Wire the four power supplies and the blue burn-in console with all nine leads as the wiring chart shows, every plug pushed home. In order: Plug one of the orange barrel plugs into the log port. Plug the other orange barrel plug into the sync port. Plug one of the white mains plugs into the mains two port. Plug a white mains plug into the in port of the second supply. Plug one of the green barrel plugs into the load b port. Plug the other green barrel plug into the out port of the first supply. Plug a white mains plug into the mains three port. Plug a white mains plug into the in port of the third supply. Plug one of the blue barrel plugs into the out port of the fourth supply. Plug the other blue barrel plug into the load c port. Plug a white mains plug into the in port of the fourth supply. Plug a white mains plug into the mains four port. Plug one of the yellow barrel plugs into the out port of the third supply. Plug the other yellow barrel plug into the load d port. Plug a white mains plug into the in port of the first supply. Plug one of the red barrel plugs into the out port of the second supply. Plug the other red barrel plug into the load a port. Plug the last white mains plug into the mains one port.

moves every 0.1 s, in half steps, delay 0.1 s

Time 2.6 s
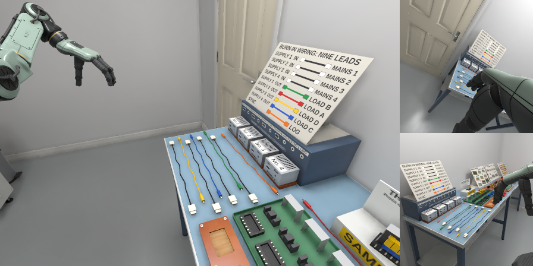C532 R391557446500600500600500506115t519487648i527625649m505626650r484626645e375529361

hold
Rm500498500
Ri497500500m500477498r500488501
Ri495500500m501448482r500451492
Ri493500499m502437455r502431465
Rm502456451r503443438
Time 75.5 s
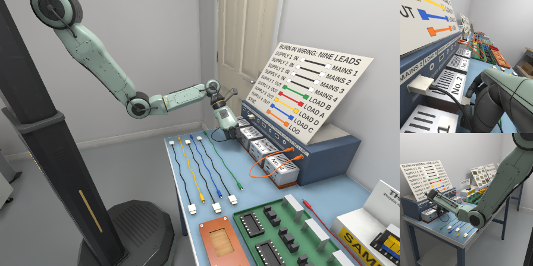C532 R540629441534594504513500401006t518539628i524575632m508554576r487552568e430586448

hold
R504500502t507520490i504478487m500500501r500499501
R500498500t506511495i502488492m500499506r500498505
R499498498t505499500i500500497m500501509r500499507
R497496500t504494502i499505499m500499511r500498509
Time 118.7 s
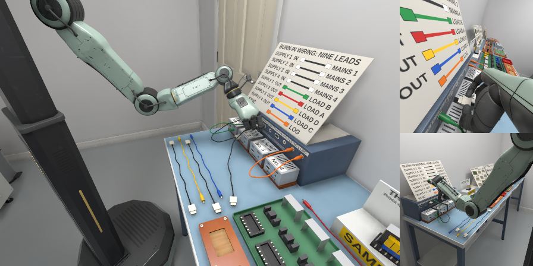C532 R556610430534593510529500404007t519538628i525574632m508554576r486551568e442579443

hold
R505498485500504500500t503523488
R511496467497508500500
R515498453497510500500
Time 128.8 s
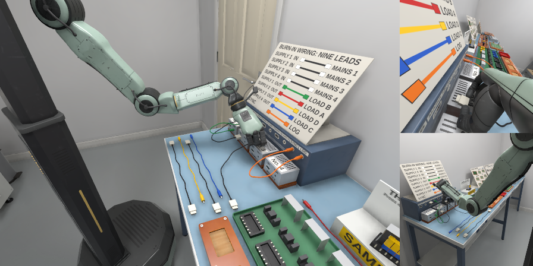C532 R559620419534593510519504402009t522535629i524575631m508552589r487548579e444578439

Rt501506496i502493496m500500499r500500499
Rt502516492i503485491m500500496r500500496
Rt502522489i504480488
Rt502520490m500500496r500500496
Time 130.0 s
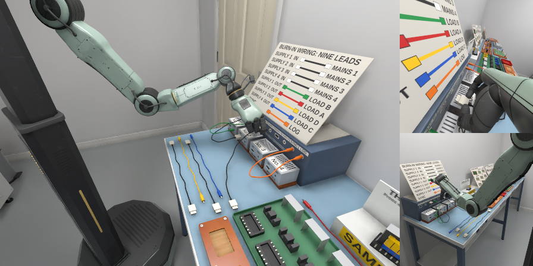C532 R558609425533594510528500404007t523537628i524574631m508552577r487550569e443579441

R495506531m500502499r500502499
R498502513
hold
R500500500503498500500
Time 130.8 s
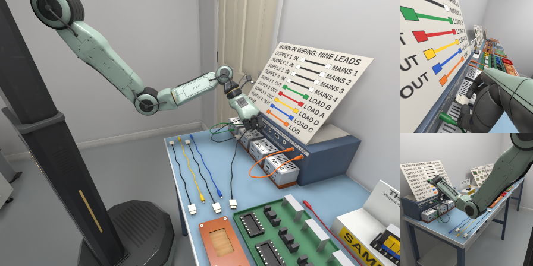C532 R557610430533594510529500404008t523537628i524574631m508554576r487552568e442579443

R516502507505500503500
R515502505
R511500504
R508498503
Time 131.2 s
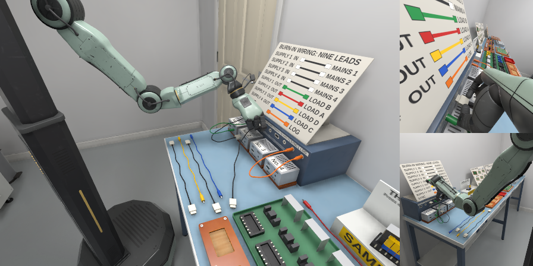C532 R560610432532594512529503404008t523537628i524574631m508554576r487552568e445577443

R508498503
R508498503500504500500
R508498506500506500500
hold
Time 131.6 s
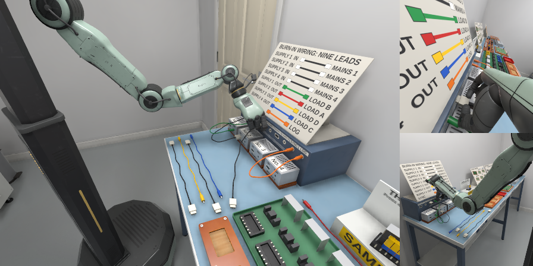C532 R561610432532594512527503404008t521537628i524574631m508554576r487552568e447576444

hold
R512496508504504499500
R518496511508508501500
R519498513507508502500
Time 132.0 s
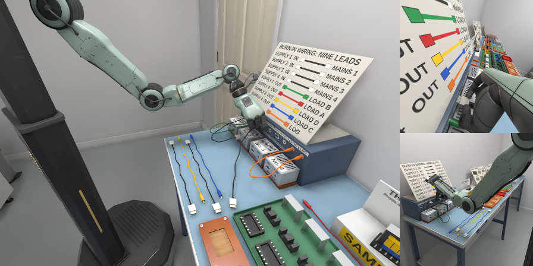C532 R562610432532594512523505403008t520538628i524574631m508554576r487552568e448575444

R519502513i505476485r500500499
R519506513500502500500
R518506511i505477486
R518504511
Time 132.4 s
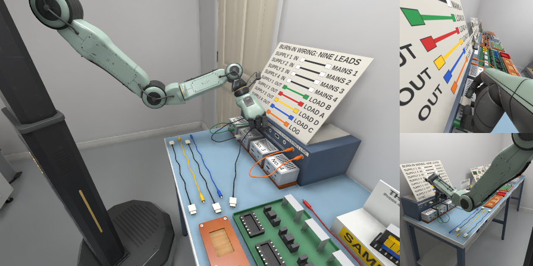C532 R563610433532594513519507402007t518538628i524574631m508554576r487552567e451572445

R518502511500500500500
R519502513
R519504513
R515502508502496499500
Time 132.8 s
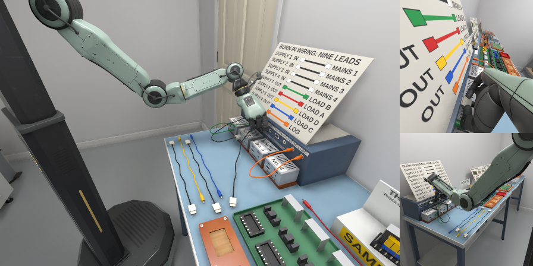C532 R563610433532594513518507402007t517538628i524574631m508554576r487552567e452572445

R511502507502494499500
R511502507500494500500
hold
hold
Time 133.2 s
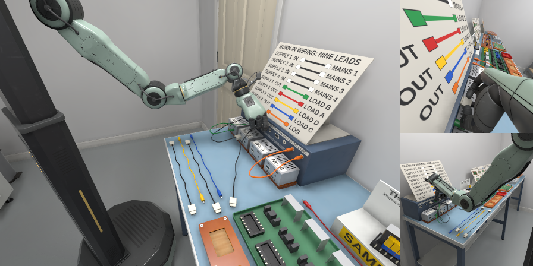C532 R563610433532594514521507403008t518538628i524574631m508554576r487552567e451573444

R513504510500502500500
R515506511500504500500
R516504513
R517502514500500500500
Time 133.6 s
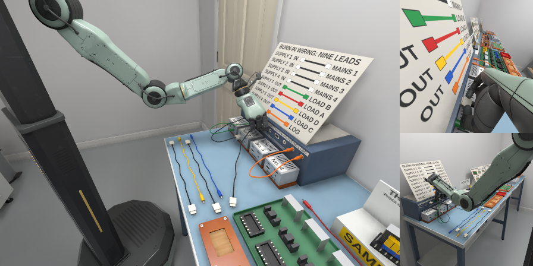C532 R563610433533594513519507402008t518538628i524574631m508554576r487552567e452572445

R519504513
R519506513500500500500
R518504511
hold
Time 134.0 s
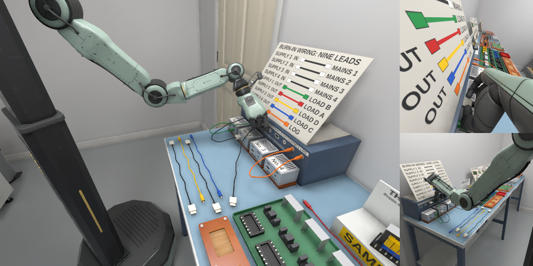C532 R564610433533594513518507402007t517538627i524574631m508554576r487552567e453571445

R511504509500496500500
R505502506500492500500
R504502505
hold
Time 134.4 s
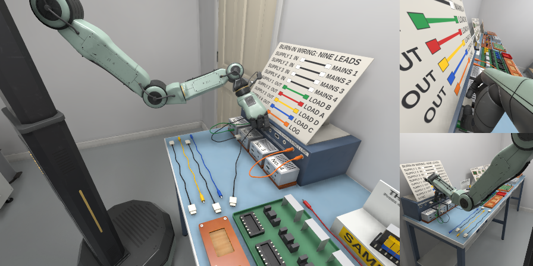C532 R564610433533593514521507403007t517538628i524574631m508554576r487552567e452572445

hold
R501502504t504511496i503487494
R498502501t499500500i500499500
R499500498t499499500i499500500
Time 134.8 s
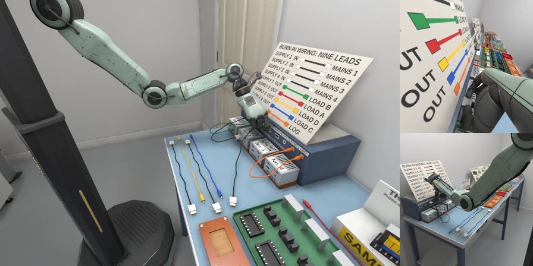C532 R564610433533593514521507403007t518538628i524574631m508554576r487552567e451572445

R499498498i499501500
R495484497501502502500t500499500i500501500
R489470491500506500500t500498500i500502500
R480462477498514501500t501495500i499506499m500499502r500499502
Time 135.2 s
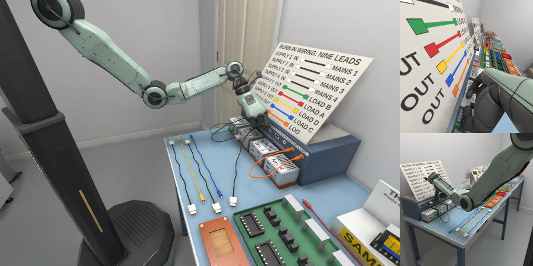C532 R564607432533594514520507402010t517536628i523576632m508554576r487552567e451572444

R473466465498524501500t503494501i499506499m500499506r500498506
R467474455497530500500t504497501m500500507r500499506
R463484448497534500500m500500507r500499507
R459496443498538501500t502500500m500500506r500499506
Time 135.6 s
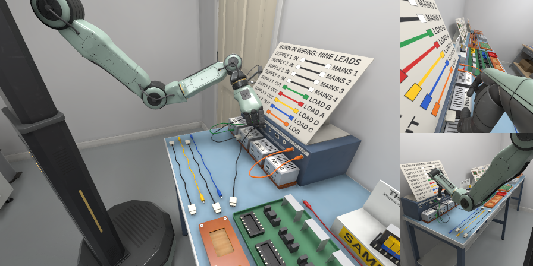C532 R557601424535594506501506400018t520531629i523582631m508554582r487550573e451572443

R458508439498538501500m500499505r500498505
R458518436497538500500t501500500m500499504r500499503
R457522437497538503500
R457524437497538503500r500500501
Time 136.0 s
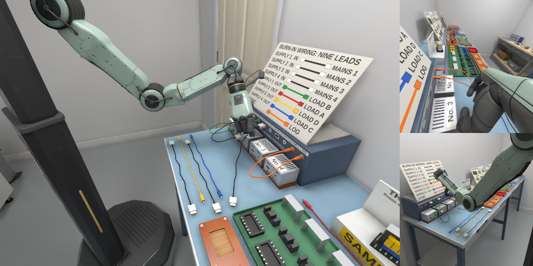C532 R548603409535593495473505404017t522531629i523582631m508552589r487548579e450574440

R458524436497538503500
R458524436497538503500
R457524437498538501500
R457524437498538501500
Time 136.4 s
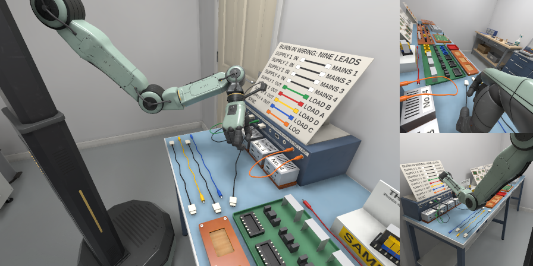C532 R538608394531594484446503416017t522531629i523582631m508552589r487548580e450574436

R461526439497538503500
R465532443497538503500
R469536448498538501500
R471540454498536501500
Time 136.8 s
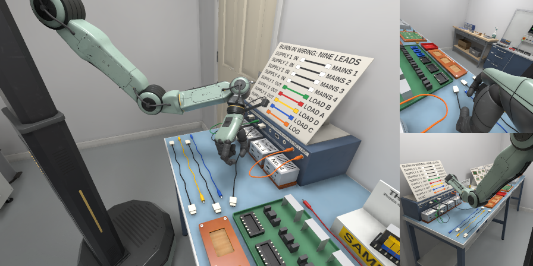C532 R529615381524594474424502435017t522531629i523582631m508552589r487548580e451572430

R475544458500534503500
R480546467500528503500
R485544476498520501500
R492526488500510500500
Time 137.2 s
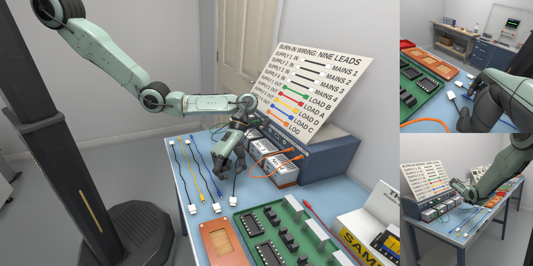C532 R524625372515594469410500456017t522531629i523582631m508552589r487548580e456567424

R499506498
R498500501500500500500
hold
R500498500
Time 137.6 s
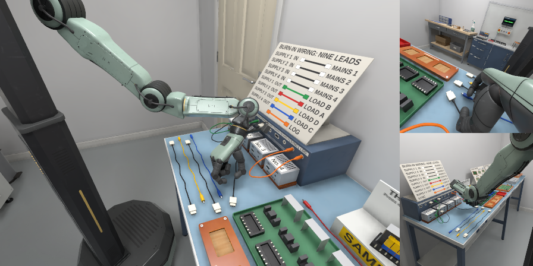C532 R523627371515594468409500458017t522531629i523582631m508552589r487548580e457566423

hold
Re500514500
Re500528500
Re498534501
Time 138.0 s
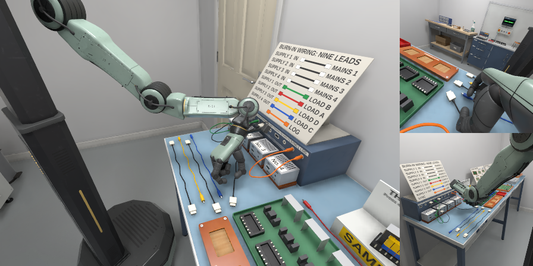C532 R523627371515594468409500458017t522531629i523582631m508552589r487548580e457567423

Re500532500
Re500530500
R500500500e503524500
Re503516500
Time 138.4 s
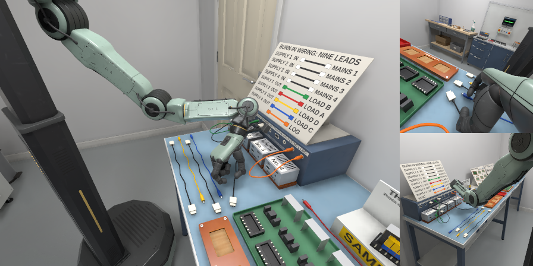C532 R523627371515594468409500458017t522531629i523582631m508552589r487548580e457575423

hold
hold
hold
hold
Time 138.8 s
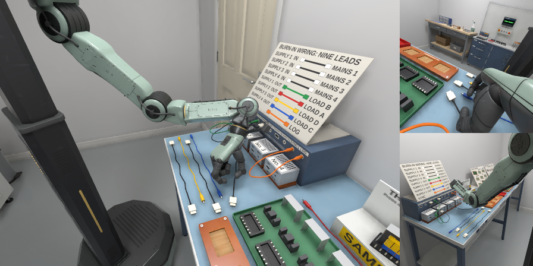C532 R523627371515594468409500458017t522531629i523582631m508552589r487548580e457577423

R502502499
R504504489500506500500t500496500i499503500
R503506479500512500500
R504508470500516500500i500502499
R505508466500518500500
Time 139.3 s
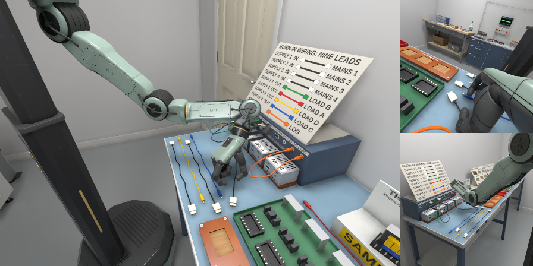C532 R524628369513594467407500462021t522528629i522584631m508552589r487548580e459574421

R505508469502518499500
R503506473502514499500
R503502485500508500500
hold
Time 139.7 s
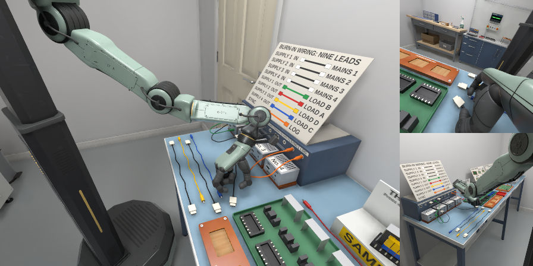C532 R524630362509594466403500475022t522527629i523585630m508552589r487548580e466564415

hold
hold
hold
R496510493500494500500
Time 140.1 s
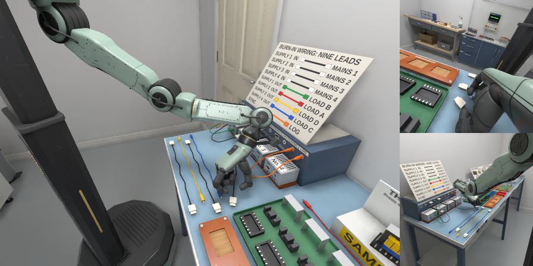C532 R525630361508594466403500476022t522527629i523585630m508552589r487548580e467562415

R494520484500490500500
R491528484500488500500
R494530487502490499500
R496526493
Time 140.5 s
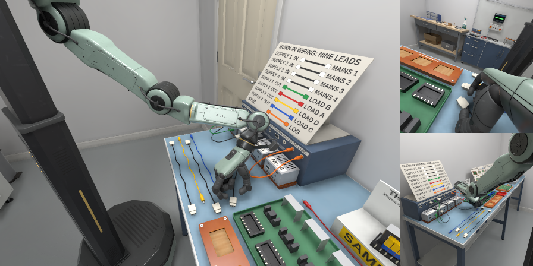C532 R524634358510594466405500470022t522527629i523585630m508552589r487548580e465566414

R499520498500498500500
R500512500
hold
Ri499501501
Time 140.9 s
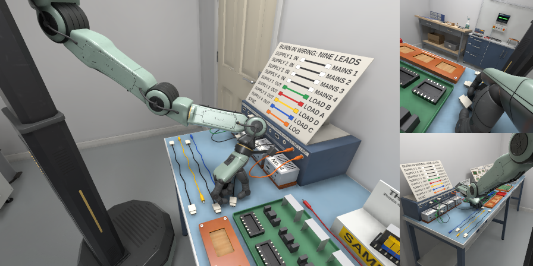C532 R523637357511594467405500467022t522527629i523584629m508552589r487548580e465565414

hold
Ri499502502
hold
hold
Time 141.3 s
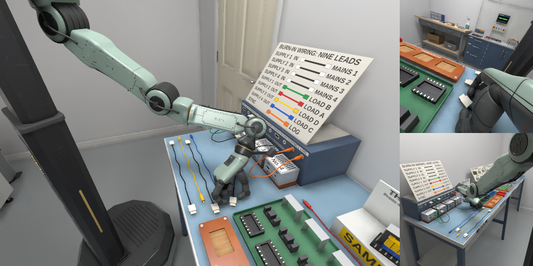C532 R523638357511594467405499467022t522527629i522585631m508552589r487548580e465565414

Ri500500499
R501502502t500502500i500497499
R503502500t500501500i500498499
R504502502t501506498i501494498m500500498r500500498
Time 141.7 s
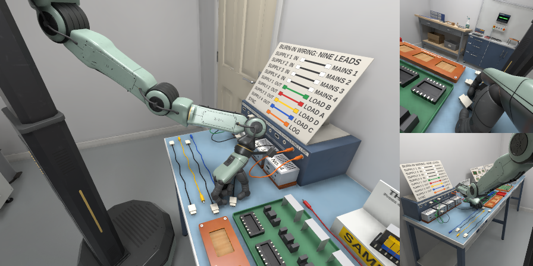C532 R523638357511594467405500467022t522528629i522585630m508552589r487548580e465566414

Rt501512497i502489496m500500496r500500496
Rt502516495i503485494
Ri502489496m500500496r500500496
Rt501506498i501495499m500500496r500500497
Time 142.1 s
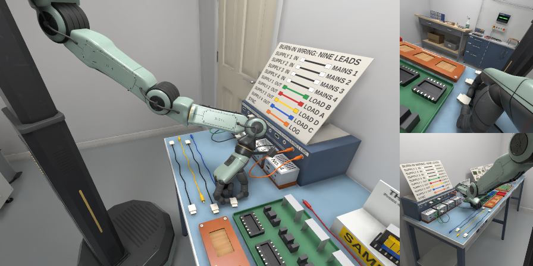C532 R523638358511594467405500467008t523537627i524576627m508552586r487548576e465565414

Rt500501500i499498501m500500496r500500497
Rt500497501i499502501m500500496r500501497
Rt500496501i499503501m500500496r500501497
Rm500501498r500501498
